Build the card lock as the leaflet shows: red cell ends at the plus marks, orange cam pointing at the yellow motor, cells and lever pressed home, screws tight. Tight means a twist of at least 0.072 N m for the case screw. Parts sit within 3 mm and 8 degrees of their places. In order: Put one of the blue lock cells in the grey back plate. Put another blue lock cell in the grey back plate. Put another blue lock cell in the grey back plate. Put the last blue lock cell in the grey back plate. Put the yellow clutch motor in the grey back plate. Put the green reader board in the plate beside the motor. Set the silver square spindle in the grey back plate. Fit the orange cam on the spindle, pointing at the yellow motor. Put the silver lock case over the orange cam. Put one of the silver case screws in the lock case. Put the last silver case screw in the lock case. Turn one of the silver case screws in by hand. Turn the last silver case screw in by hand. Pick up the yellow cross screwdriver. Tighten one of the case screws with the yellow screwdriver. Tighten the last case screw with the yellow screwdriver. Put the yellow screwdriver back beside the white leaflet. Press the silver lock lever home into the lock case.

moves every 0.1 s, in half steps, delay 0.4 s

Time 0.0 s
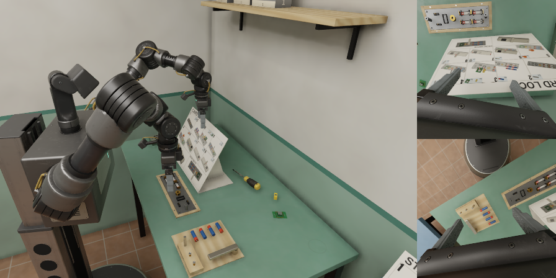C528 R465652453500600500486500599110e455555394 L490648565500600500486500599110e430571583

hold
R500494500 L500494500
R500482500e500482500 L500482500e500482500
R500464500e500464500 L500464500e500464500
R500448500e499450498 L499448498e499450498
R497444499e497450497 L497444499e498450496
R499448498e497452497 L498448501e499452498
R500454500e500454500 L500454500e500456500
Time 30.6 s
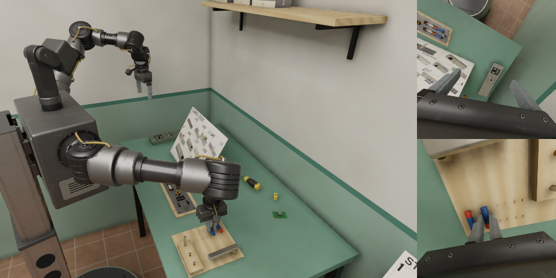C528 R502715455500600500409500459013e508613403 L414629608500600500438500579110e353552593

R446478574497410499500e508478588
R444488578498406501500e503490596
R448496574498408501500e500490593
R449498571501406502500
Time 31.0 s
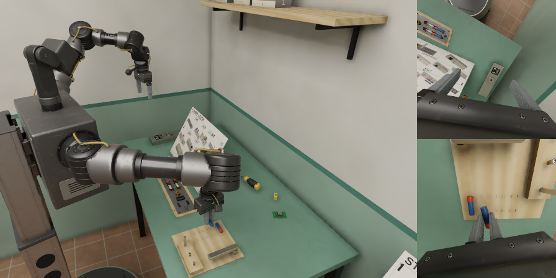C528 R499706460500600501423500436013e508608406 L414629608500600500438500579110e353552593

R450500568503406501500
R451500570503406501500
R451500570500406500500
R451500570500406500500e477490590
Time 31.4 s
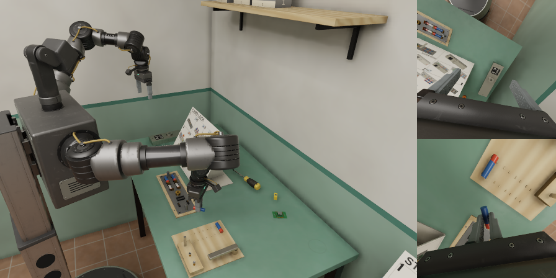C528 R488704475500600499476499403013e509604424 L414629609500600500438500579110e353552594

R450500568502406499500
R450498568502406499500
R450498568500406500500
R449500571500404500500
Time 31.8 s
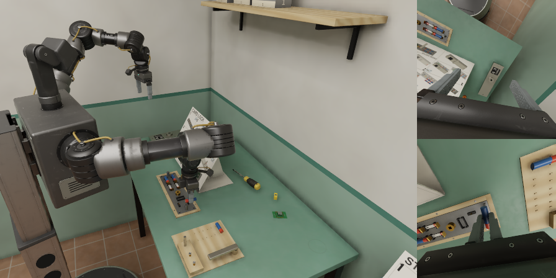C528 R479704488500600500540500408013e506604441 L414629608500600500438500579110e353551594

R448500574500406500500e455490584
R445500577500404500500e450486584
R445500577500408500500e445488581
R445502577502412499500e443490576
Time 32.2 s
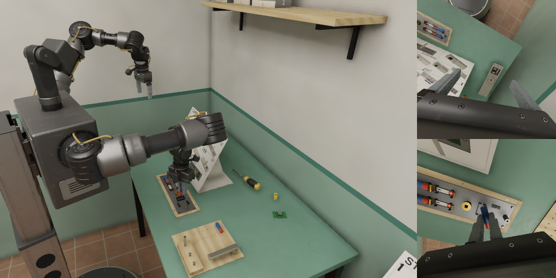C528 R469704502500600500587500451013e500603458 L414629608500600500438500579110e353552593

R454508562502430499500e450502562
R471516540501454502500e467510540
R487520516501478502500
R497514503
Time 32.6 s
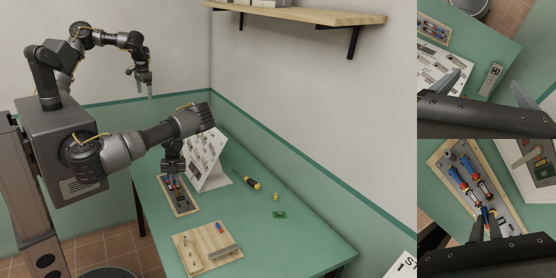C528 R458704517500600500599500513013e491601475 L414629609500600500438500579110e353552593

R500508500502498499500
hold
hold
hold
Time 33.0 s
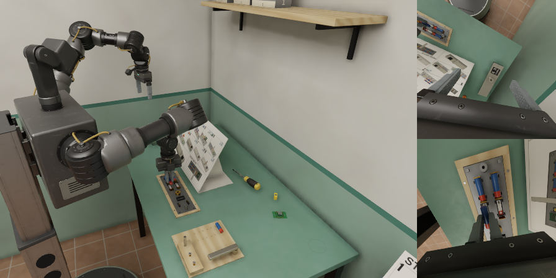C528 R453707524500600500592500540013e483602484 L414629609500600500438500579110e353552594

hold
hold
hold
hold
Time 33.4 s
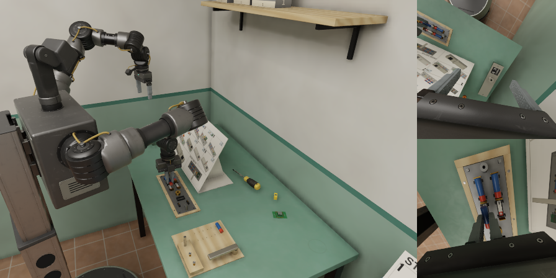C528 R453708524500600501591500541013e483603484 L414629608500600500438500579110e353552594

R502504499
R501508497498500501500
R501514497
R499516498
R500518500500498500500
R500518500
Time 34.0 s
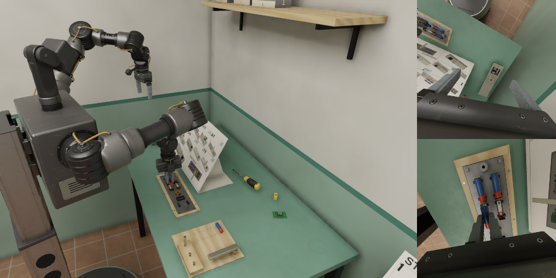C528 R453708524500600500591500541013e483603484 L414629608500600500438500579110e353552594

R500518500
R500516500
R500516500
R500516500
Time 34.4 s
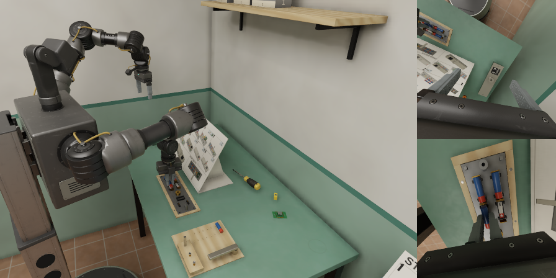C528 R453712524500600500591501541013e483605484 L414629608500600500438500579110e353552594

R500516500
hold
hold
R502506499
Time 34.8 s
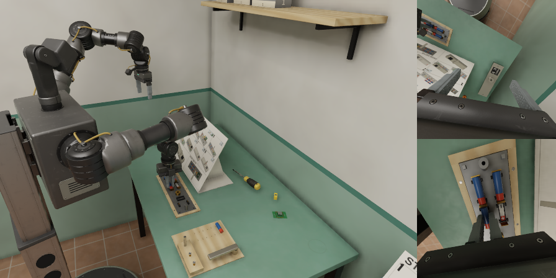C528 R453714524500600500591500541013e483608485 L414629608500600500438500579110e353552594

R502502499
R502500499
R500498500
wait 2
R500498500500500500511
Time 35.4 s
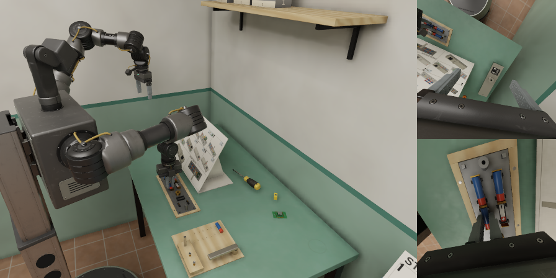C528 R453715524500600500591501541013e483609485 L414629608500600500438500579110e353552594

hold
hold
hold
hold
hold
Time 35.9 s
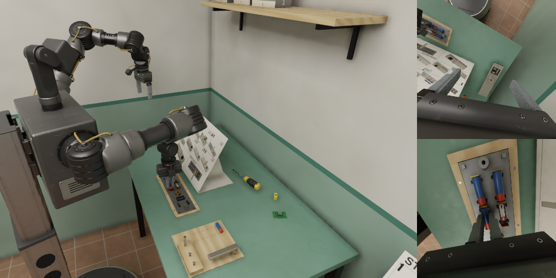C528 R453715524500600499591501541020e483609485 L414629608500600500438500579110e353552594

R500488500
R503472497
R512456486
R524450470500500500504
R548456443
R572468418
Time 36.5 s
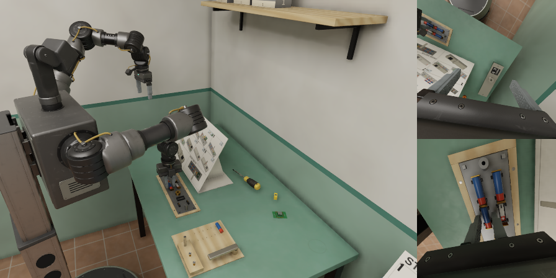C528 R453713524500600500591501541024e483608485 L414629608500600500438500579110e353552594

R585484402
R588494398e559480393
R589498396e555492384
R591498395e553508372
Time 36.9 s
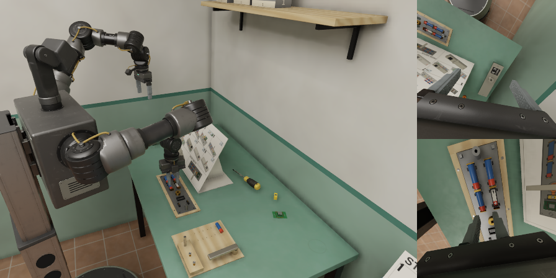C528 R460705516500600500591500541028e488600478 L414629609500600500438500579110e353552594

R587500397e544514371
R589502396e535522366
R589502396e524518366
R588500398e513514375
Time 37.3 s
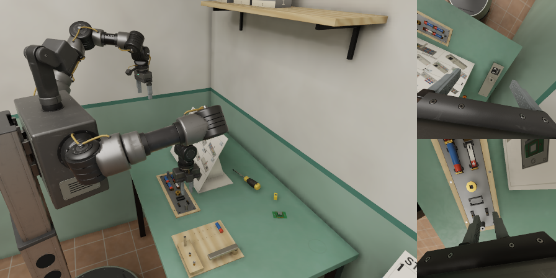C528 R477703496499600500591501541028e500597457 L414629608500600500438500579110e353552593

R587498401e505520377
R582500405e499518388
R562502424
R541502453
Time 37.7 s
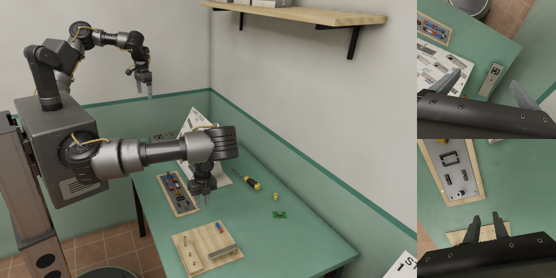C528 R495703476499600500591501541028e508600430 L414629608500600500438500579110e353552594

R519504479
R507504495
hold
R500502500
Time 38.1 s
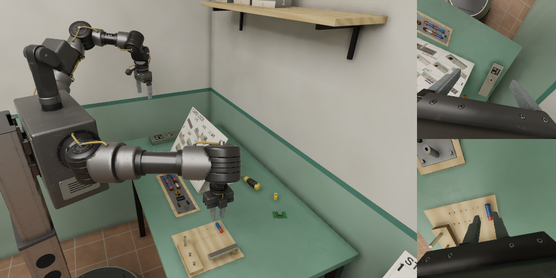C528 R509703459499600500591501541028e508603408 L414629608500600500438500579110e353552594

hold
hold
hold
hold
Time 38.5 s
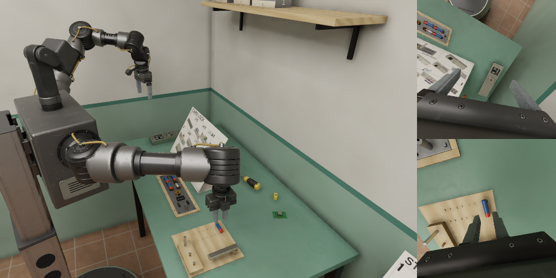C528 R511704458499600500591501541028e508603406 L414629609500600500438500579110e353552594

hold
R497506503
R496516506
R496536506
R499550503499502498500
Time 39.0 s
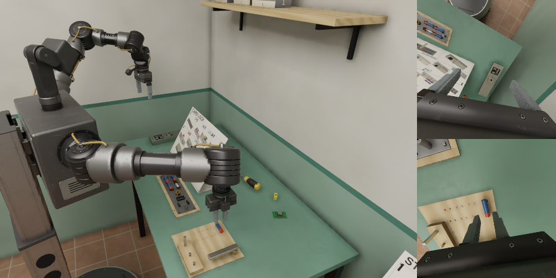C528 R511704457500600500591501541028e508604406 L414629608500600500438500579110e353552594

R500548500
R500534500
R500520500
hold
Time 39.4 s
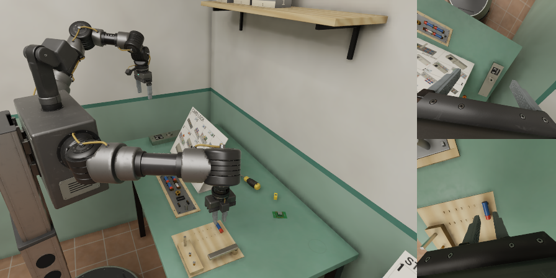C528 R510707458500600500591501541028e508606407 L414629608500600500438500579110e353552594

R500502500
hold
hold
R500500500502500499472
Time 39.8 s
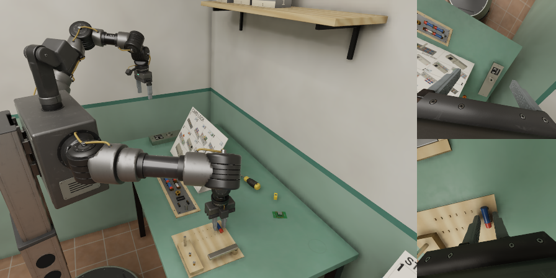C528 R510715458500600499591500541028e508610409 L414629608500600500438500579110e353552594

hold
hold
hold
hold
hold
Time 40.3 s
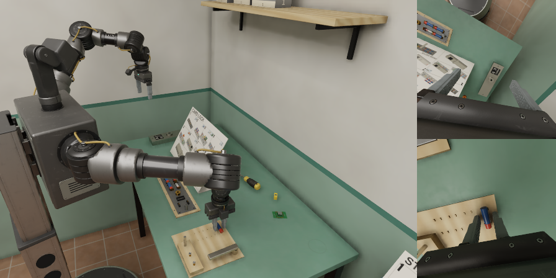C528 R511715458501600499591500541028e508611409 L414629608500600500438500579110e353552594

R500494500
R500484500
R492472508
R482462520
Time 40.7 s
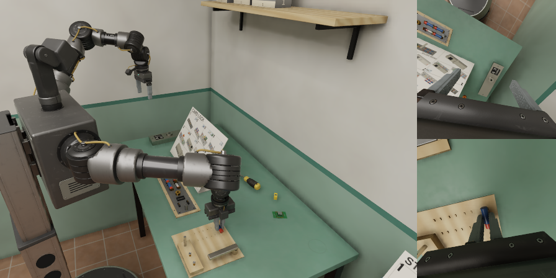C528 R510715458501600500591499541013e508611409 L414629608500600500438500579110e353552594

R467462546e502476542
R447472576e504480576
R432484598
R425494607
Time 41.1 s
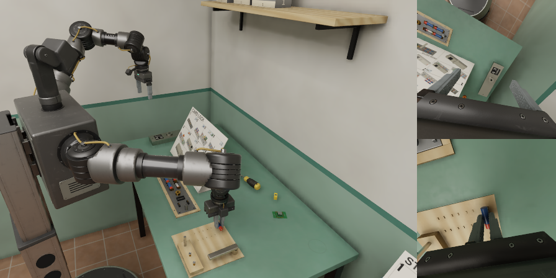C528 R510712459501600500591499541013e508609408 L414629608500600500438500579110e353552594

R422500608
R424500608
R424498608
R425498607e465502619
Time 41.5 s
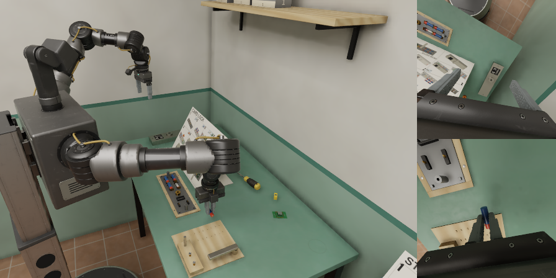C528 R499707474501600500591499541013e509605421 L414629608500600500438500579110e353552593

R424500608
R424500608
R425500605
R424500603
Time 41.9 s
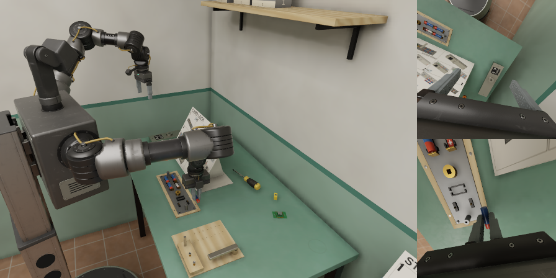C528 R484707496501600500591500541013e506608445 L414629608500600500438500579110e353552593

R437500587
R456500560
R477502533
R492504512
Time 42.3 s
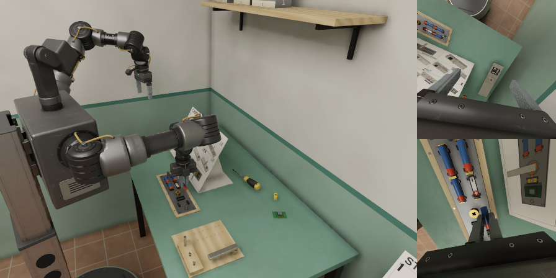C528 R469707517501600499591500541013e496609467 L414629609500600500438500579110e353552593

hold
R502502499
hold
hold
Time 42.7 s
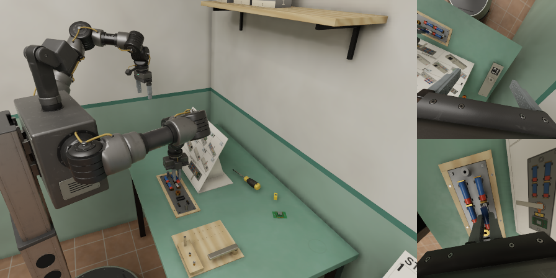C528 R461707528501600500591499541013e487611480 L414629609500600500438500579110e353552593

hold
hold
R499500498
hold
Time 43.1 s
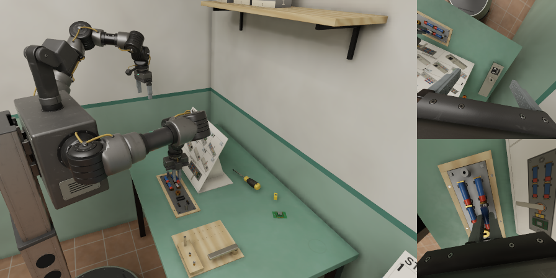C528 R461708528501600500591499541013e487611481 L414629608500600500438500579110e353552593

hold
R500500500
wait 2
R500504500
R502508499
R502514499499498503500
R502516499
R500518500
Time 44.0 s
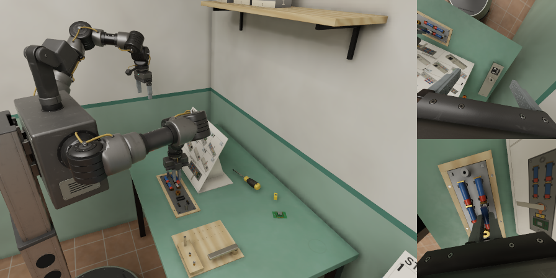C528 R461708528501600500591499541013e487611481 L414629608500600500438500579110e353552593

R497518499
R497518499
R500518500
R500516500
